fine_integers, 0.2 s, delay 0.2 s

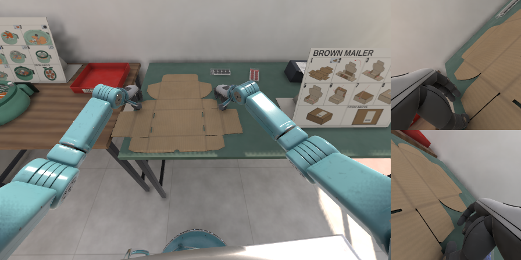R 706 -170 4, 21 5 -98, 95 24 22, 23, tips 16 21 106, 16 75 107, 6 44 74. L 718 212 20, 23 -2 -97, -97 10 -23, 37, tips 14 -23 124, 21 -75 125, 4 -75 125. Base. Camera 166 -7 510, 60 -6 -80, -9 -100 0
70561,-17050,419,18348,23656,2604,2287,1623,2125,10603,1643,7469,10738,622,4355,7440,71783,21164,2014,-19981,22050,-2568,3683,1433,-2312,12387,2109,-7477,12494,422,-7513,12494,0,0,0

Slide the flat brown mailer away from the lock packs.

67160,-18187,-265,18366,23647,2636,2705,1727,1772,10700,1644,7475,10737,624,4355,7430,67563,20015,1455,-20025,22106,-2502,4690,1609,-1256,12509,2107,-7480,12491,421,-7515,12490,-12,2,0
